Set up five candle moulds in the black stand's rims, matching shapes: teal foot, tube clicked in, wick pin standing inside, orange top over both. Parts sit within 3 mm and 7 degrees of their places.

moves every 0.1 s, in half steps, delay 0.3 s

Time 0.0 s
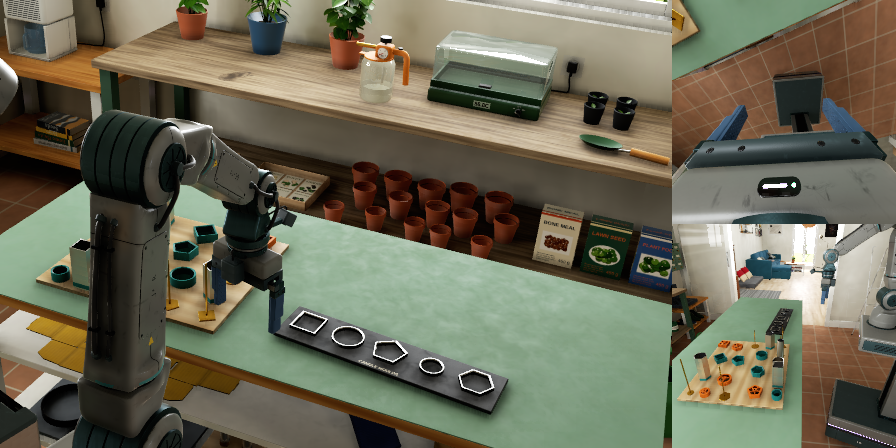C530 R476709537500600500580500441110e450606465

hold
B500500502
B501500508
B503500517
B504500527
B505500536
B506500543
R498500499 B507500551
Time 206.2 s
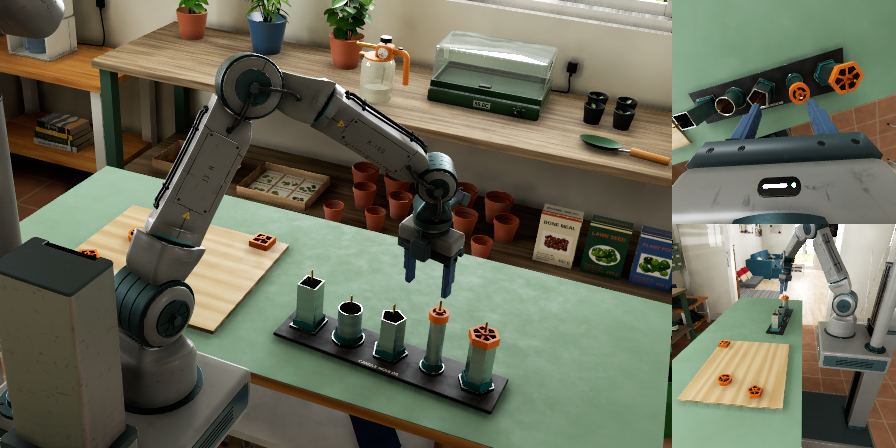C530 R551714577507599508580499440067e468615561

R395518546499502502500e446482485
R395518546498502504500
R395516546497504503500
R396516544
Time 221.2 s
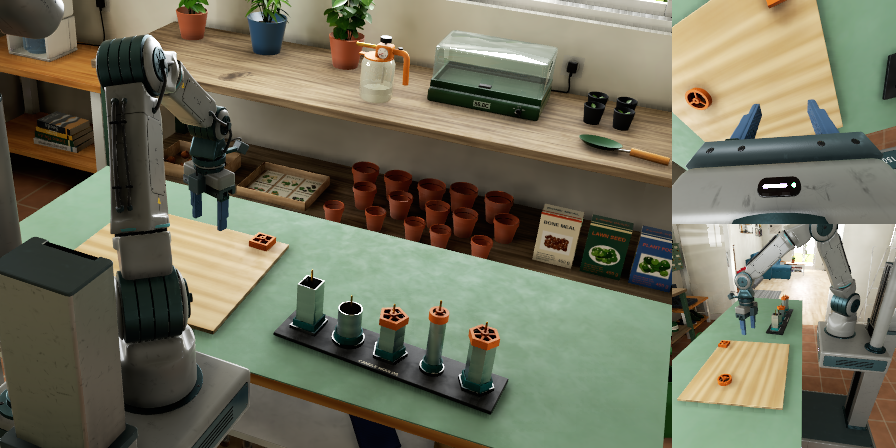C530 R440730652500600500578500438067e422622581

R405518565502496501500
R405518565
R407526564500496500500
R413538560
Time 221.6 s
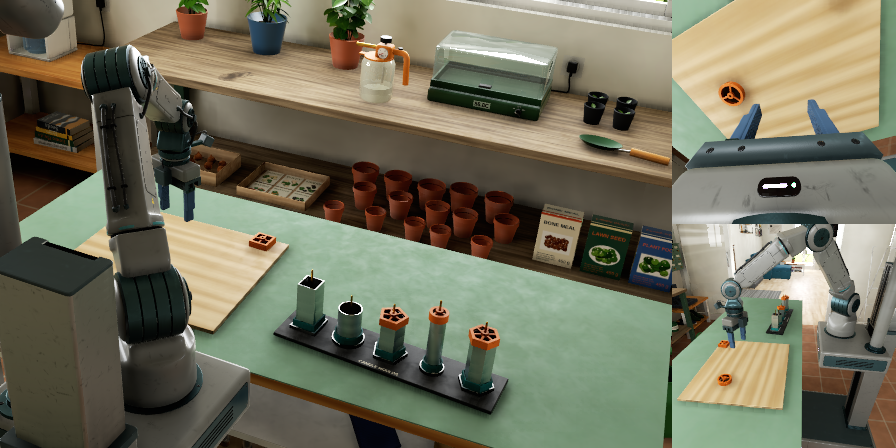C530 R420734665500600500579500439067e414631589

R434554546
R455564531e471556534
R479560515502498501500e480542522
R491546505
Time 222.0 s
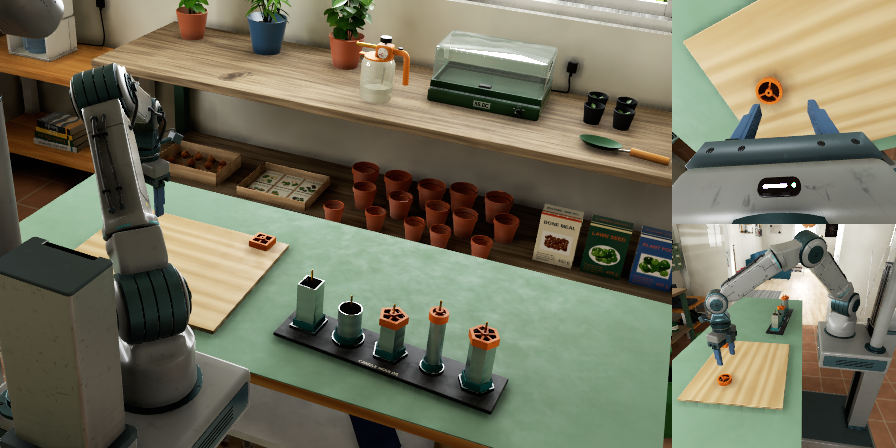C530 R402741677500600500580500441067e406643598

R502524501
hold
R502500501
hold
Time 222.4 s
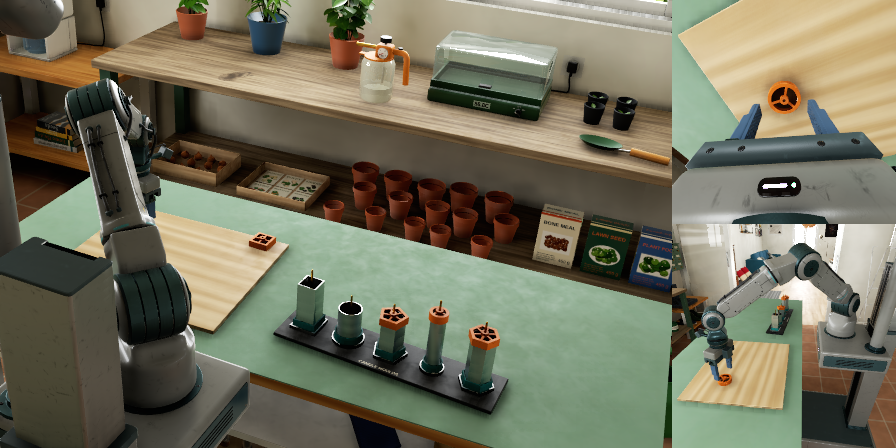C530 R399751679500600500581500441067e403650602

R500502500
R500512500
R500524500499500502500
R500532500
R500534500
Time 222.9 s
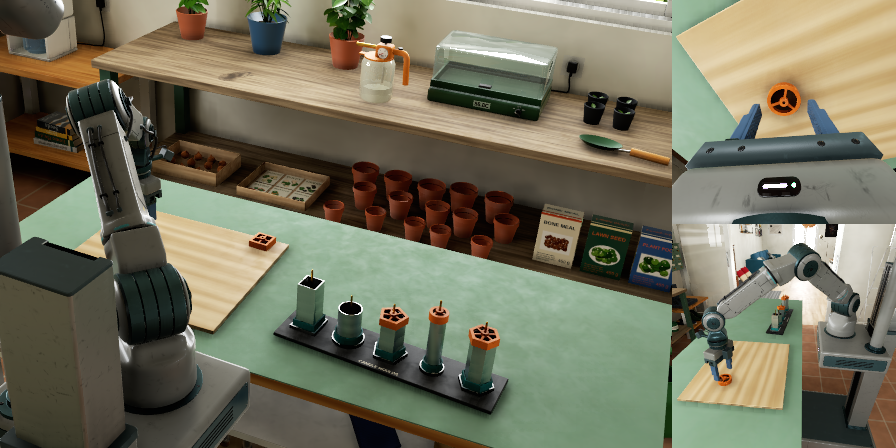C530 R399752679500600500581500441067e403650602

R498528499
R500520500
R500510500
R500504500500500500460
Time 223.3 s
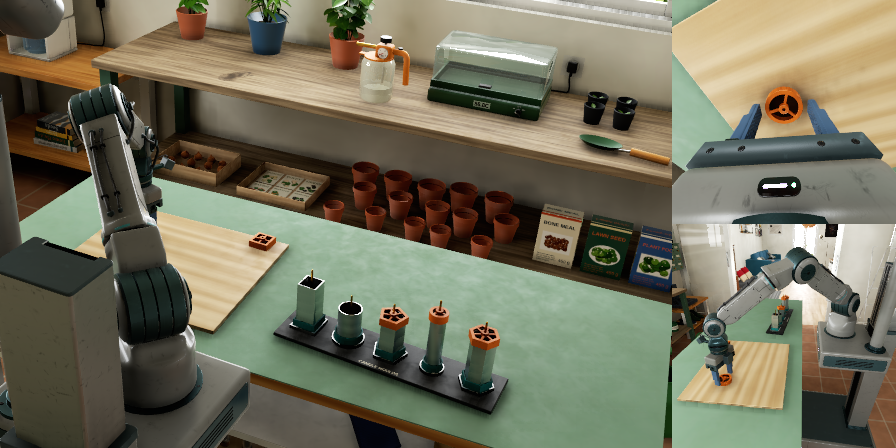C530 R399758679499600500581501441067e403653604

R500500500500500500460
R500498500500500500460
R500498500500500500490
R500498500500500500490
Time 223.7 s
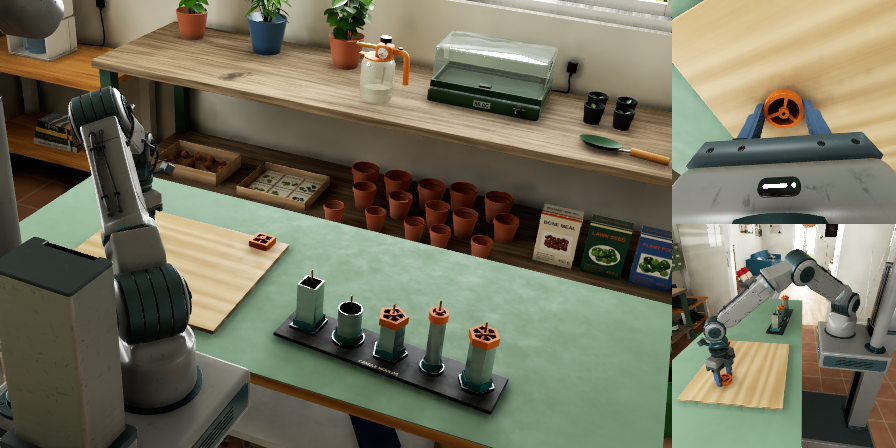C530 R399760679499600500581501441054e403654605

R500498500500500500490
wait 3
R503480499
R505458498
R515432491
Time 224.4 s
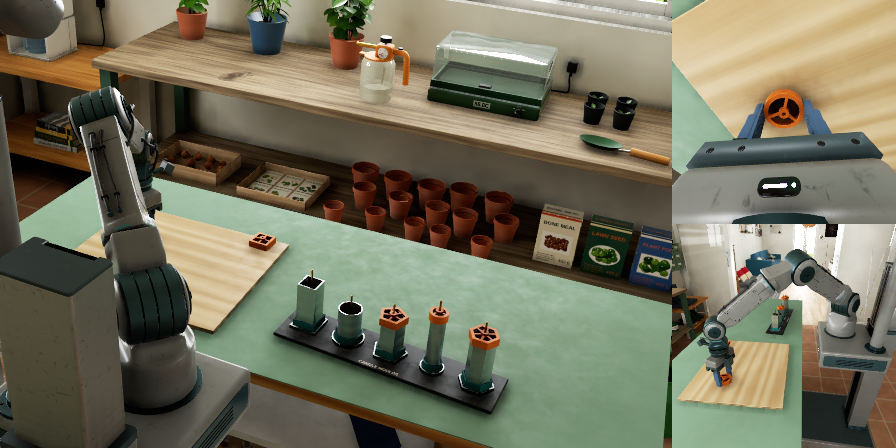C530 R399759679499600500581501441054e403654605

R528420479
R549418464
R570428451
R585444440
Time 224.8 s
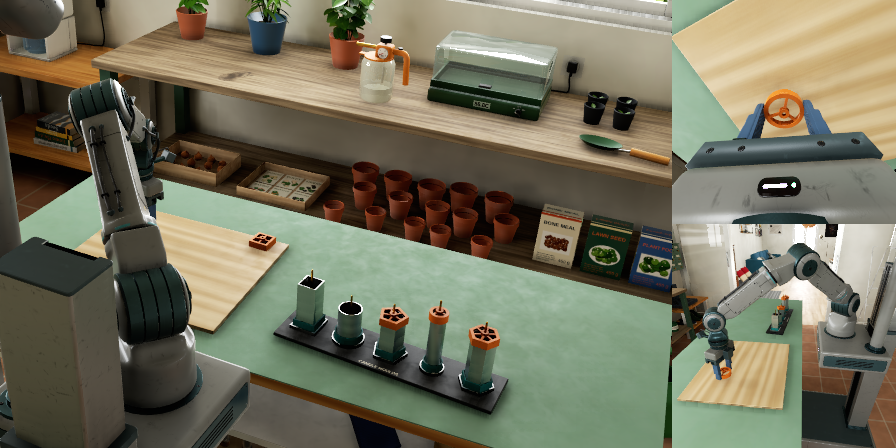C530 R402748677499600500581501441054e405646600

R592458434
R595472431e538444455
R595480431e537452457
R597482431
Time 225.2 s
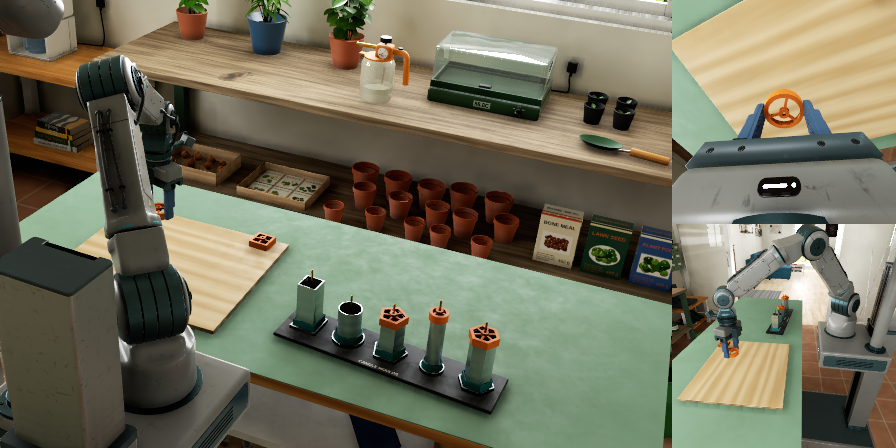C530 R418735666499600500581501441054e414631590

R597482431500502500500
R597482431
R595484431
R595484431
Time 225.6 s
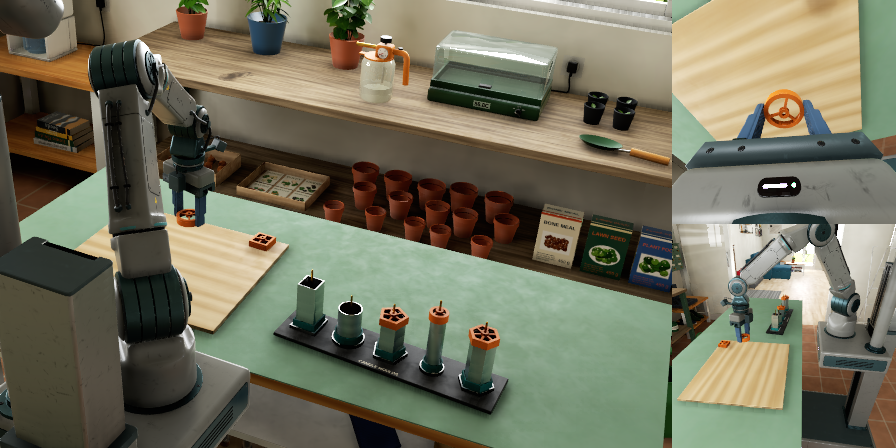C530 R438731652499600501581501441054e422622581

R597484431
R597482431
R597482431
R595482431
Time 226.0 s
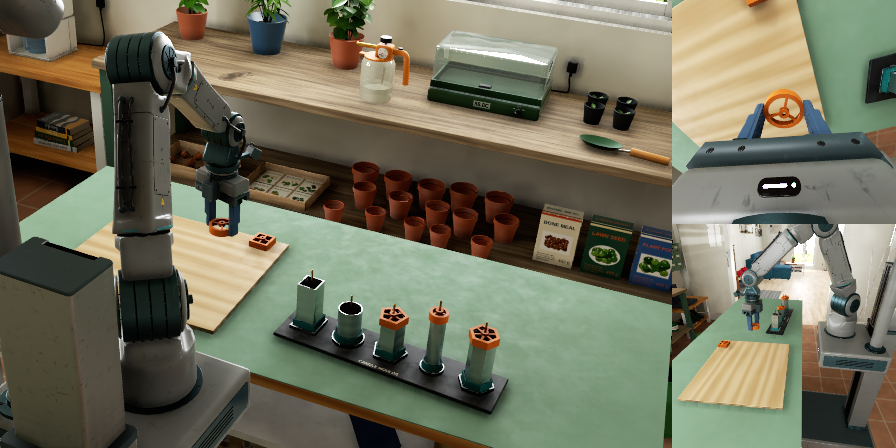C530 R457728638499600501580501441054e432616573

R595484431
R597484431e526490474
R597484431
R595482431
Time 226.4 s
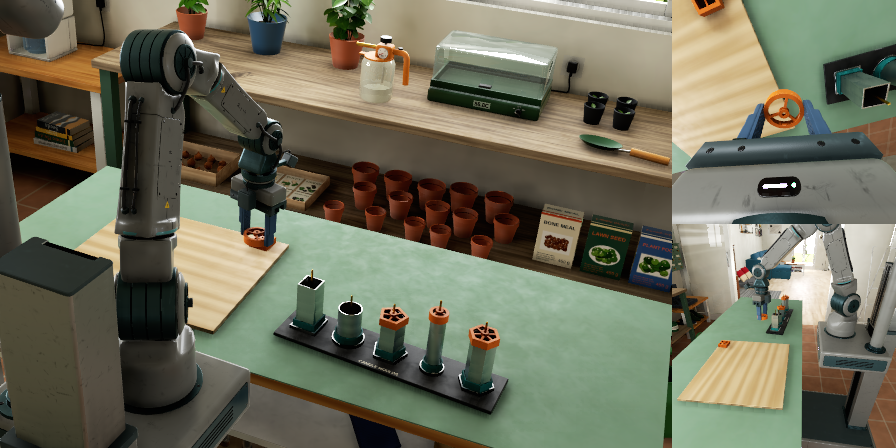C530 R477725624499600501580501441054e440612565

R595484431
R597486431
R596490433
R593504436
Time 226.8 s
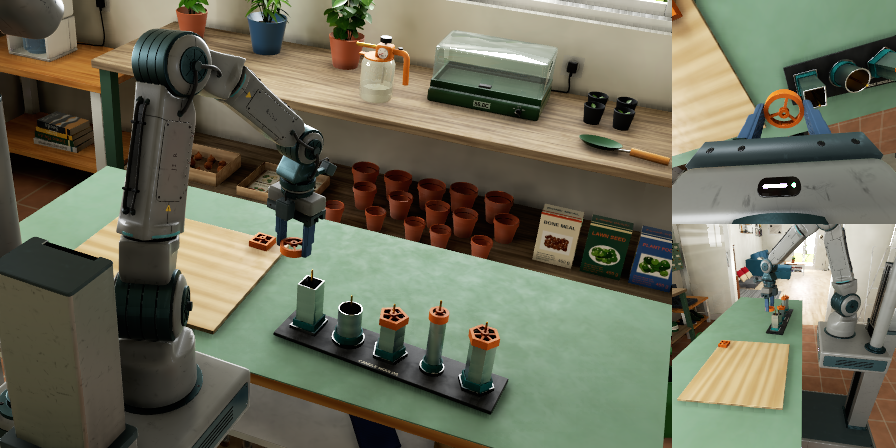C530 R497721610499600501580501441054e446611561

R585520440
R564542453499500497500
R543556468
R521556485
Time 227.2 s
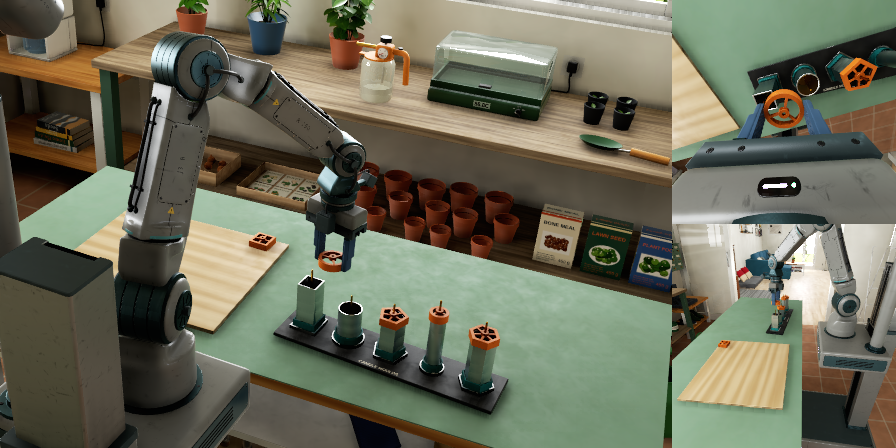C530 R516722596499600500580501441054e454612562

R509544495
R501524498
hold
hold
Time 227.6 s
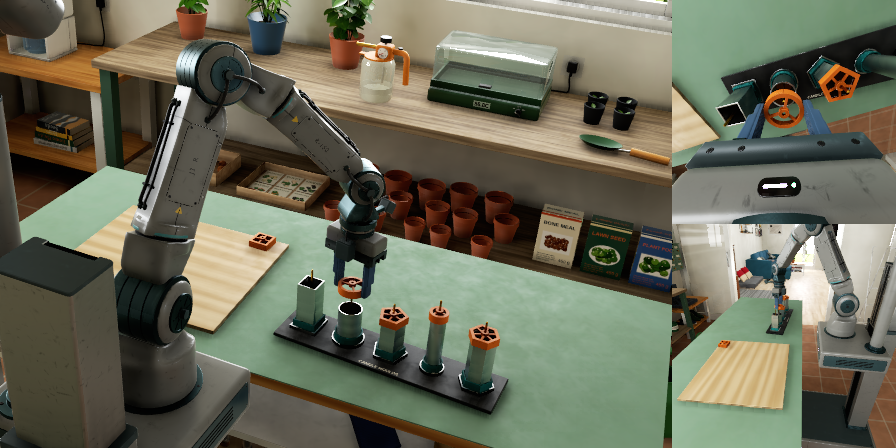C530 R522732592500600500581500441054e460616568

hold
R499502502
R501504503
R500508504
R500510504
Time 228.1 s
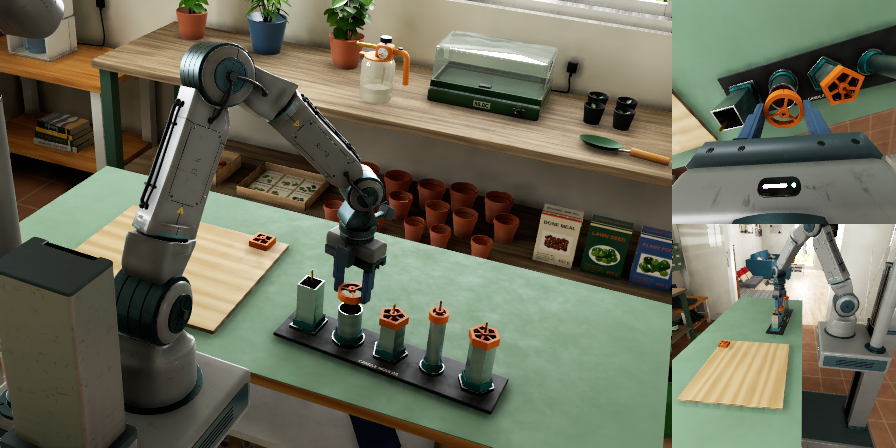C530 R522733592500600500580500441054e461617568

R498512504
R499512502
R500510500
R500510500
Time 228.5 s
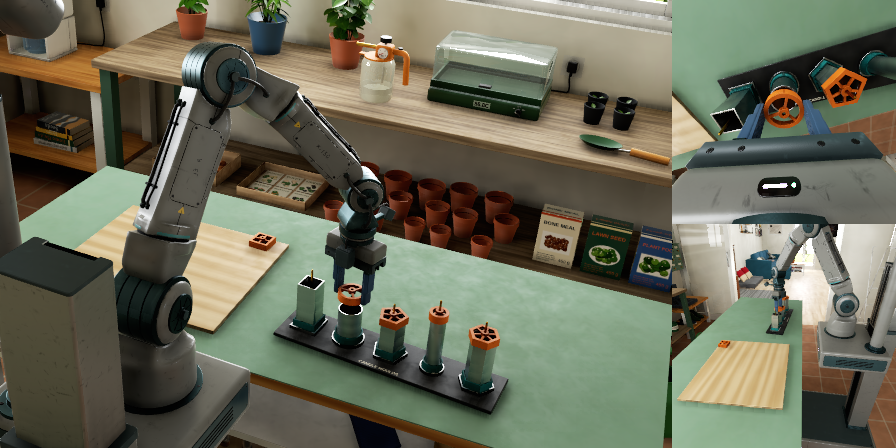C530 R522735593500600500580500441054e461617570

R500512500
R500512500
R500512500
R500510500
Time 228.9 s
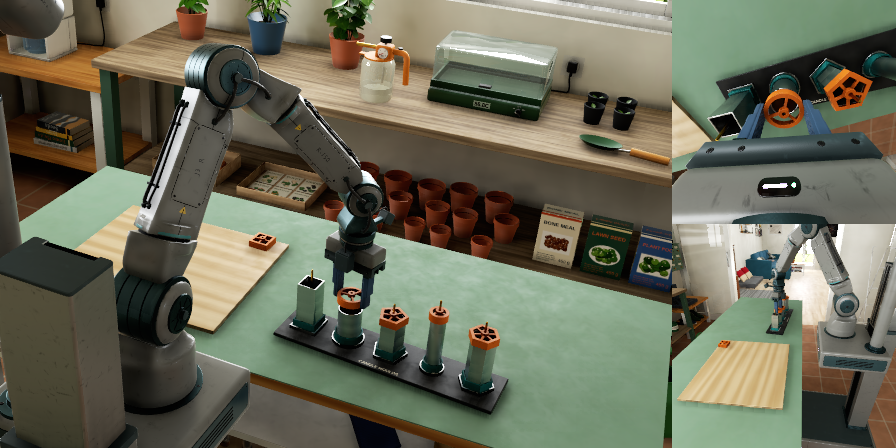C530 R522737593500600500580500441054e462618571

R500512500
R500512500e502506512
R500512500
R500510500
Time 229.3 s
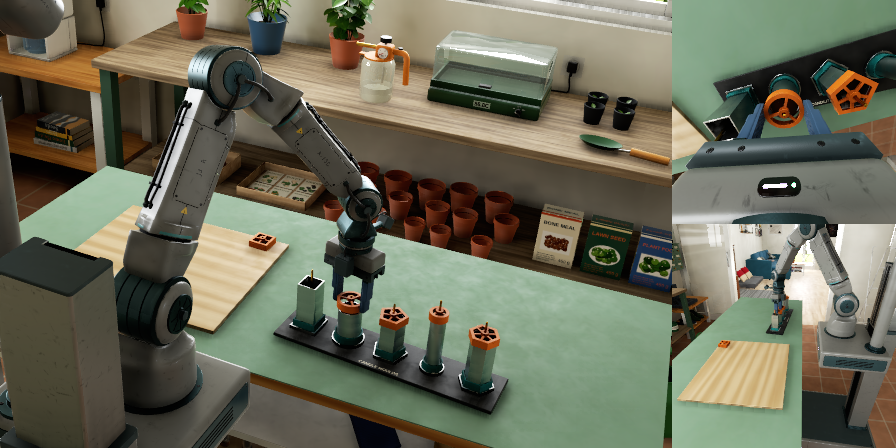C530 R522740593500600500580500441054e464619572

R500512500
R500512500
R500512500
hold
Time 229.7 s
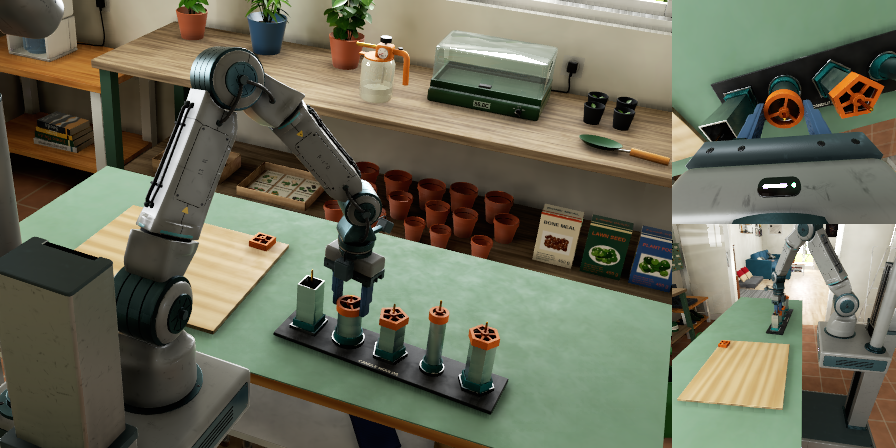C530 R522742593500600500580500441054e464620574

hold
R500502500500500500510
R500500500
hold
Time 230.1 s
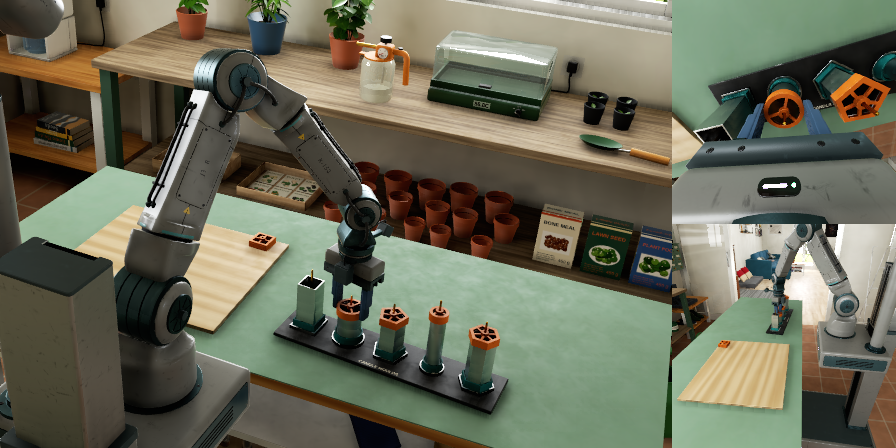C530 R522744593500600500580500441054e465621574

hold
hold
hold
R500480500
R499460502
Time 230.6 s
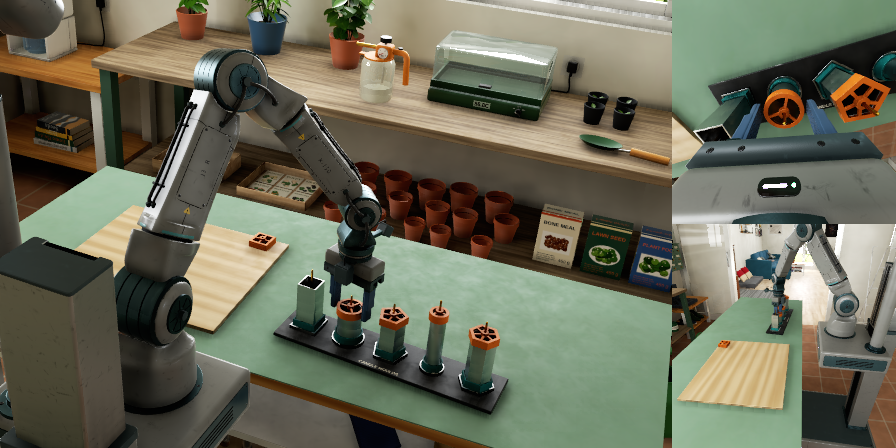C530 R522744593500600500580500441064e465621574

R494440510
R487434523500498500500
R474440548500496500500
R461458569500494500495
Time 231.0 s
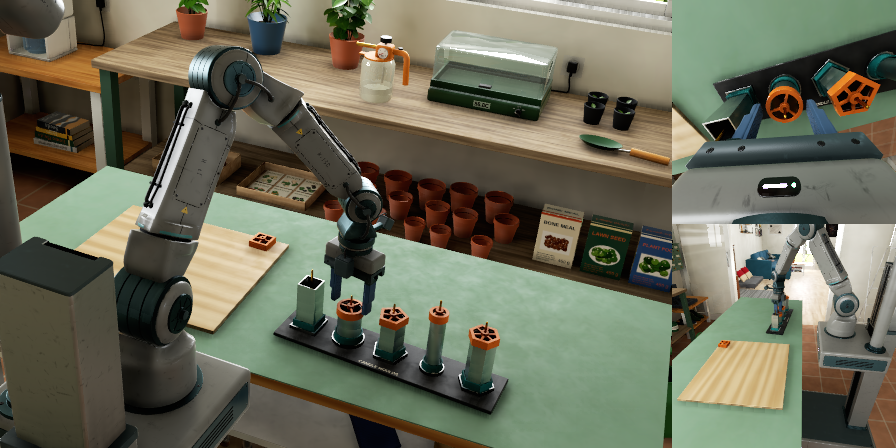C530 R522737594500600500580500441064e462618571

R451482590500494500500
R443500598500494500500
R442512601499494502500
R442518601500492500500
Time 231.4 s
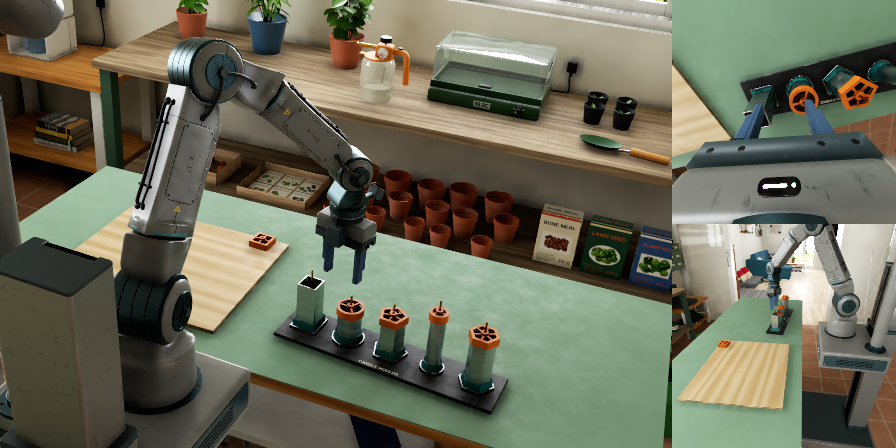C530 R514728606500600500583500444059e454616570

R444520600502492501500e474528552
R442520601502492501500
R442518601502494501500
R442520601500494500500
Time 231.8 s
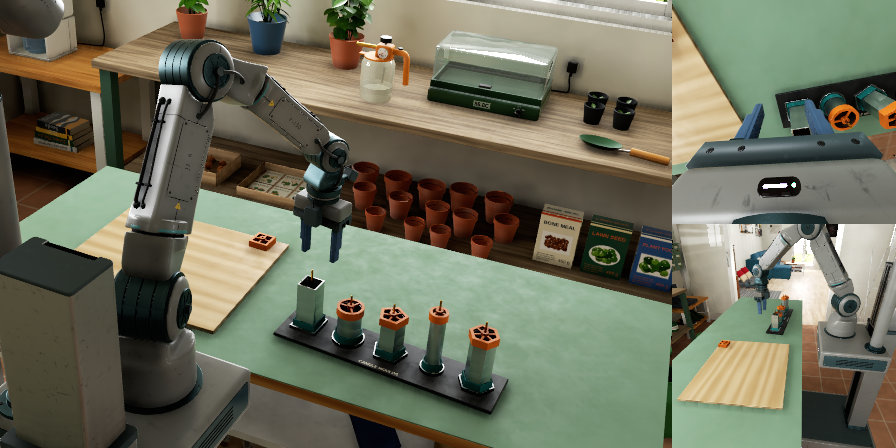C530 R502731627500600500585500448059e449620580

R442520600502492501500
R442520600502492501500
R442518600502492501500
R442518600500492500500
